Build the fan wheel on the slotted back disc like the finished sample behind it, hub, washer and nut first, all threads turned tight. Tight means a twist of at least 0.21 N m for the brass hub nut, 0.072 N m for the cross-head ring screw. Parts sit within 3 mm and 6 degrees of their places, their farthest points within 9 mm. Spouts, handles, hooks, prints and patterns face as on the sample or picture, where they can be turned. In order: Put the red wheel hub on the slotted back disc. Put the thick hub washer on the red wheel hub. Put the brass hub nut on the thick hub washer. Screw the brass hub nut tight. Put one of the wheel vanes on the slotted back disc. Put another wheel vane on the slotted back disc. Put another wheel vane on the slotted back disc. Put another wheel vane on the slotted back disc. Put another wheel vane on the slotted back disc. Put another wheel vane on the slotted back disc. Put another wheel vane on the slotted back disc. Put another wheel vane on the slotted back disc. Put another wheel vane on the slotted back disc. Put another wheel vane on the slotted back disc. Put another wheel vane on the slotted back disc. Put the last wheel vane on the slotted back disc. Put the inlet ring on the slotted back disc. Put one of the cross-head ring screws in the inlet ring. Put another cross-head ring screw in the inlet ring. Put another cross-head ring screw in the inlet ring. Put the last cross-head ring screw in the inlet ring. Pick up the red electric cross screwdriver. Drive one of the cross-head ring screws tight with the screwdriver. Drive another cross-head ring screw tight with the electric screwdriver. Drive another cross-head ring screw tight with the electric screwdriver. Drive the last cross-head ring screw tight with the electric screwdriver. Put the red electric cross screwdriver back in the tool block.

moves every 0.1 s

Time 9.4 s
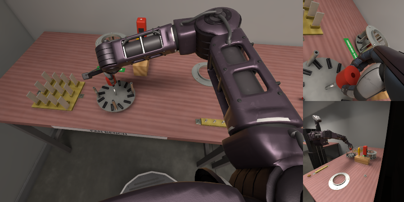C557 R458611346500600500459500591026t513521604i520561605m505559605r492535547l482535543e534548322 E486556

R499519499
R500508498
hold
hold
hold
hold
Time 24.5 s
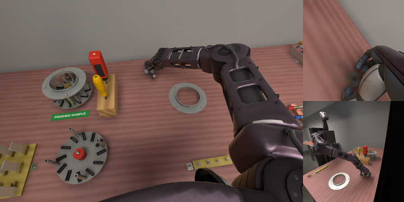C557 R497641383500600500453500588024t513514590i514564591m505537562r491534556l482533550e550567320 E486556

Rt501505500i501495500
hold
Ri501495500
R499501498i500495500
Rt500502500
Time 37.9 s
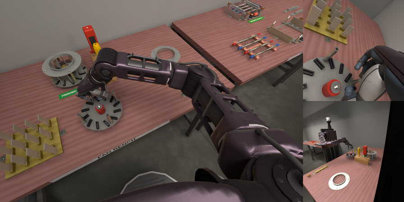C557 R444612324499600503400499503021t513516591i513563592m505537563r491534555l482533550e533581317 E486556

R499496499
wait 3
Rt501499502i500502503m500499502
Rt501494509i501509510m499502515
Rt501484513i503518513m499515532
Rt499477510i506522508m500543538
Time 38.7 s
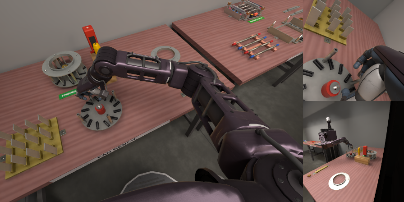C557 R444612324499600503400499503034t514509600i514573602m504539579r491534555l482533550e533581317 E486556

Rt499481504i505513503m501545527
Rm501531510
Rt499496499i502502500m501518500
hold
Rt500503501i501498501m500497500
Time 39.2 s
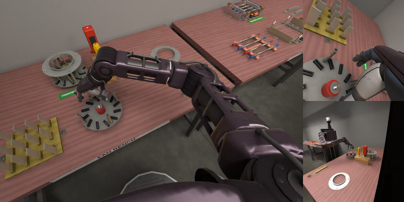C557 R444612324499600503400499503080t513490603i520588605m505587605r491534555l482533550e533581317 E486556

R505500501500501500500t500511501i500487501m500488500
R513501504500503500500t500511501i500488501
R528502509500506500500t500512500i500490500m500489500
R541502514500509500500t500510500i500492499m500490500
R550502518500511500500t500510500i500491500m500495500
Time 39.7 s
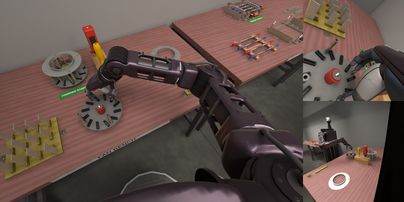C557 R453613327499600503401498510054t513505605i520573606m505571606r491534555l482533550e542582317 E486556

R554503519500512499500t500505500i500497500m500495500
R555504519500512499500t500503500i500497500
R555503519499512500500m500498500e550494487
R555504519499512500500t500506499i500495499m500497499r500500499l500500499
R555503520500512500500t500501500i500499500m500499500r500500501l501500500
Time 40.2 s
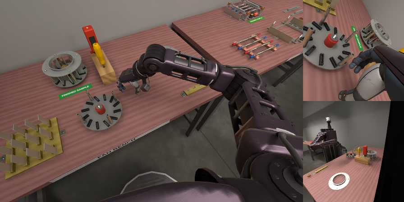C557 R480615336499600503405498530042t513512605i520566605m505566605r491534555l482533550e566581311 E486556

R555503519500512499500m500501500
R555503519500512499500m500501500r500500501l500500501
R555503519499512500500
R555504519499512500500
R555503520500512500500
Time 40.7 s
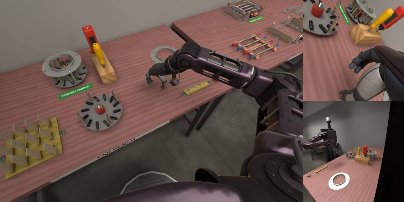C557 R507616346500600502413499548042t513512605i520567606m505566605r491534556l482533550e584577301 E486556

R555503520500512500500
R554503520500512500500
R554504519500512499500
R555504519500513499500
R555503519499513500500
